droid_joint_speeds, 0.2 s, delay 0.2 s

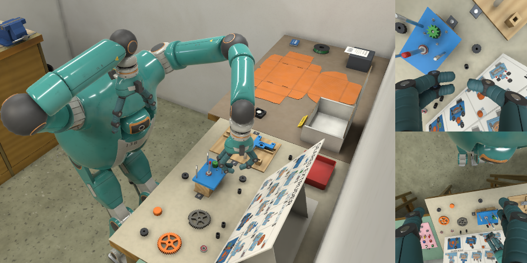R joints 149 73 -71 125 139 -98 0, 277 -127 1148, 0 0 -100, 0 100 0, 126, tips 0 -75 146, 12 74 147, -12 74 147. L joints 134 41 -104 77 -61 77 102, 554 37 958, 0 0 -100, 71 71 0, 18, tips 0 18 129, 12 -17 130, -12 -17 131. Torso joints 411. Base. Camera 937 -683 1783, -46 62 -64, 80 61 1

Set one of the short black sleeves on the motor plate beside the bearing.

[0.00, 0.00, 0.00, 0.00, 0.00, 0.00, 0.00, 0.00, 0.000, 0.000, 0.000, 0.000, 0.000, 0.000, 0.000, 0.000, 0.000, -0.20, -0.06, -0.06, 0.00, -0.12, -0.21, 0.08, 0.86, 0.000, 0.000, 0.000, 0.000, 0.000, 0.000, 0.000, 0.000, 0.000, 0.000, 0.000, 0.000, 0.00]
